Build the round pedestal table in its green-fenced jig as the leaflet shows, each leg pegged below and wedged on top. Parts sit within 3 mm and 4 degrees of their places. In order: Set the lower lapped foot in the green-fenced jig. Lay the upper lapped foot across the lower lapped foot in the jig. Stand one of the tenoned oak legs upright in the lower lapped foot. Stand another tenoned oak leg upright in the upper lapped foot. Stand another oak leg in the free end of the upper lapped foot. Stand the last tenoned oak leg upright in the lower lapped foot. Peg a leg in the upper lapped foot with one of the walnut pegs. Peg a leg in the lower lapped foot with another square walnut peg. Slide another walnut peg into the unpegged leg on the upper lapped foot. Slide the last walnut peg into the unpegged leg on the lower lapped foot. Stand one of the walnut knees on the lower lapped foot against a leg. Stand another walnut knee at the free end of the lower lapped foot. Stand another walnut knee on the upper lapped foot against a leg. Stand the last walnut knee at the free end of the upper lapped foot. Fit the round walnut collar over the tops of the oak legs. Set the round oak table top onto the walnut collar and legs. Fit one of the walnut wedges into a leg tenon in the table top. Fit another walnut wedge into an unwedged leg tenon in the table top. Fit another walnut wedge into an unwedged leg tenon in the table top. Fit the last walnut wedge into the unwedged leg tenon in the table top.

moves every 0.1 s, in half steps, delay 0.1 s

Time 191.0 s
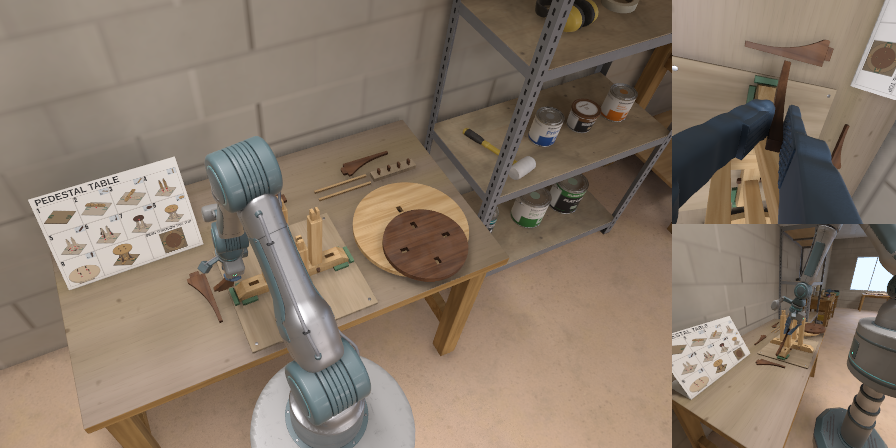C552 R441827464484596523463472589011e470679411

R567482568473496473500
R554488556478498476500
R536496535486498483500
R516498513
hold
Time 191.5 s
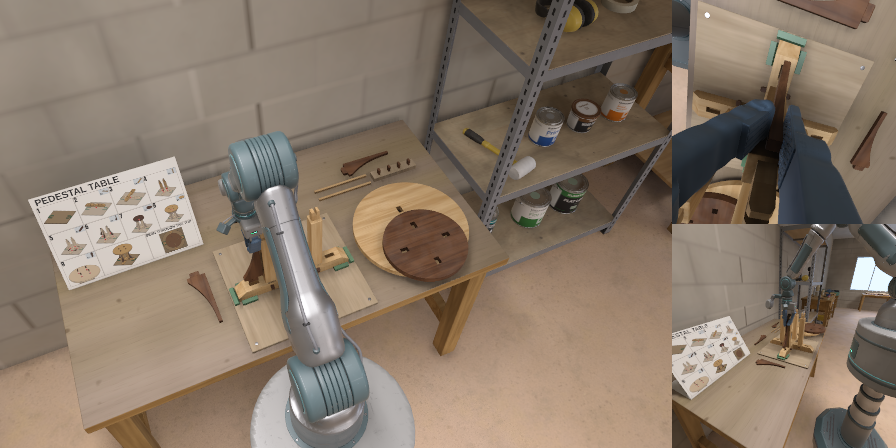C552 R454824479502600501458499591011e477685421

hold
hold
R499498499499500499500
R499500499
R499508499
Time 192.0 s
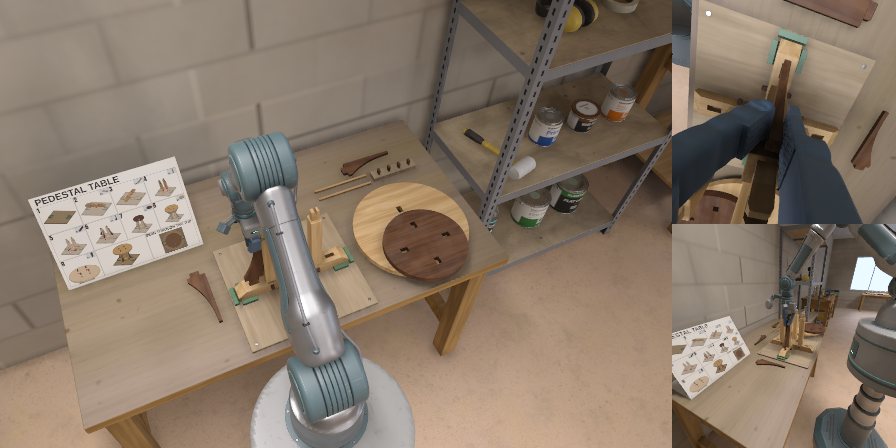C552 R454824478503600501458500591011e477685421

R499514496
R500516497499500499500
R500516497
R499520499
R500520497
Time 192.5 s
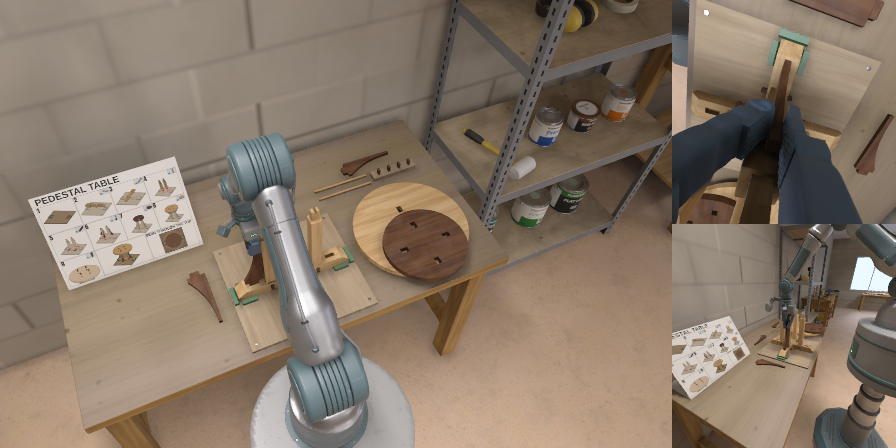C552 R454828478503600501457501591011e475688423

R500512497
hold
hold
R501498499
R501498499500500500513
hold
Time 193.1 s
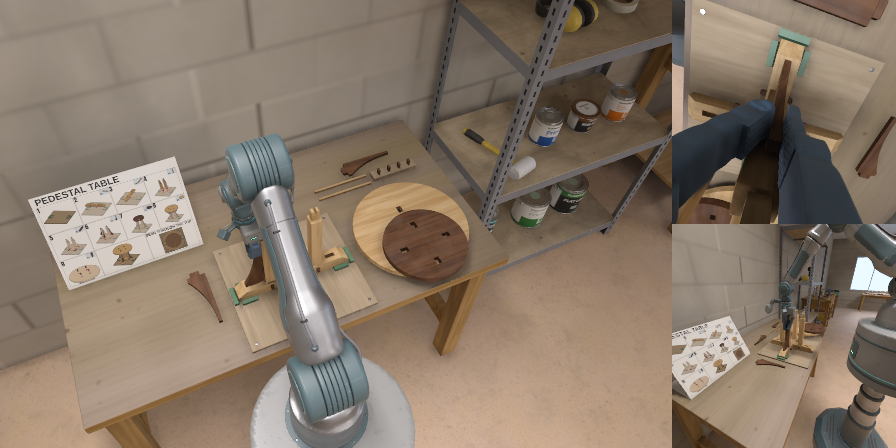C552 R454830478503600501457501591011e475690424

hold
hold
hold
R499482499
R497458500
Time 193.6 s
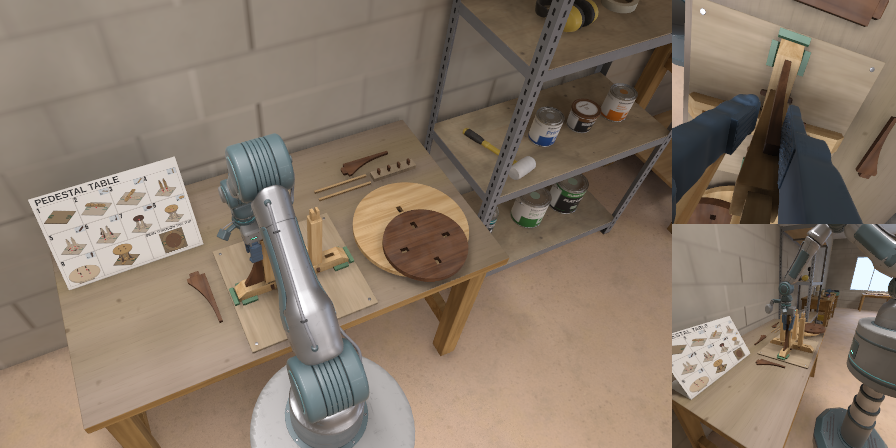C552 R454830478503600501458501591024e475690424

R482454499501492501500
R460472495500478503540
R436512494499460501540
R419552497499444501540
R409578501500434503540
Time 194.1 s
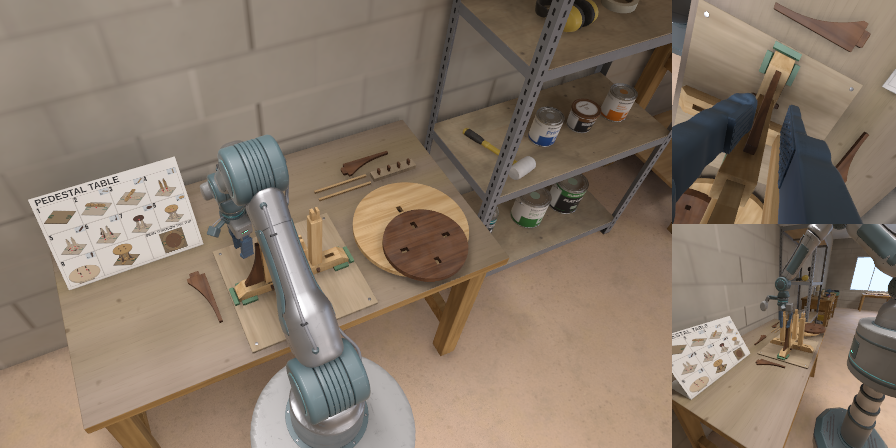C552 R444826478502600501440501580036e472688421

R408584505500428506522
R411584505499426507500
R415584507499426507500
R415586510499426507500
R415586510500426506500
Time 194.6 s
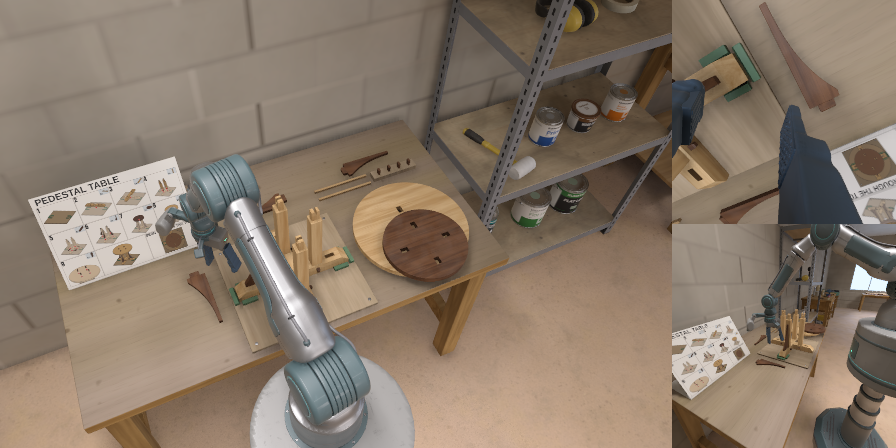C552 R421849480499600500404499528070e457708428

R418584510502426507500
R419582508500428508500
R431572508499436507500
R446558506500450506500
R468534505501470504500
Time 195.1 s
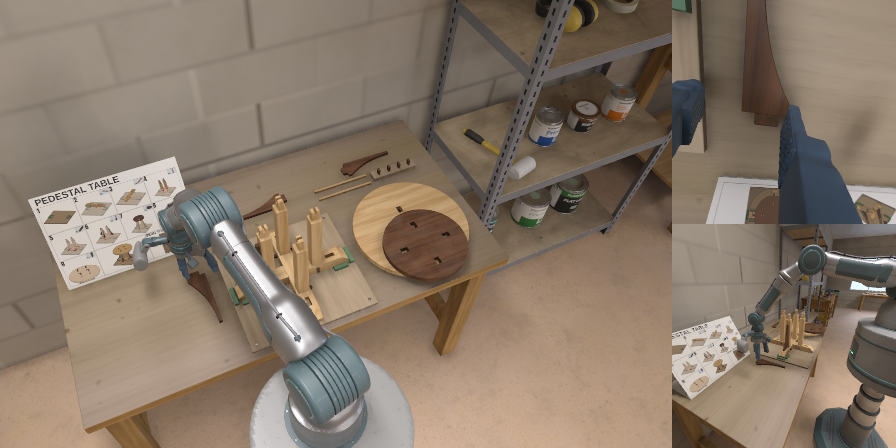C552 R400870482496600496406495467070e445735431

R487512502501488504500
hold
hold
R504496499500500500500
hold
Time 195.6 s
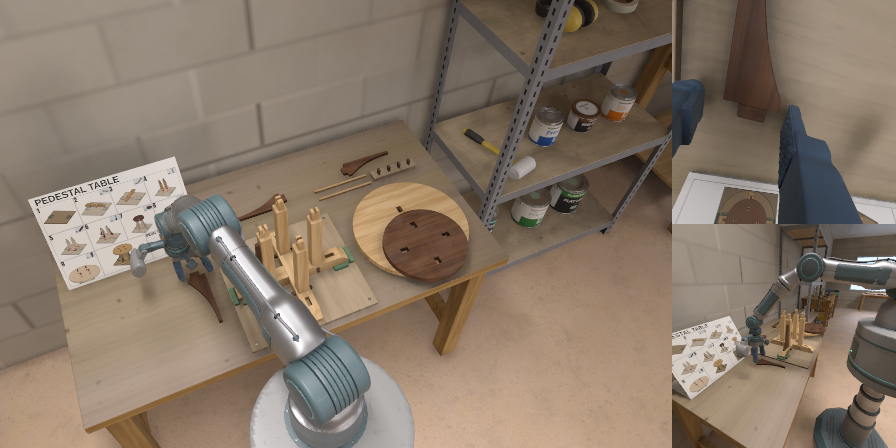C552 R397873483494600497409493458070e443741431

hold
R501514499501500501500
R500530500
R503534500501500501500
R504524501
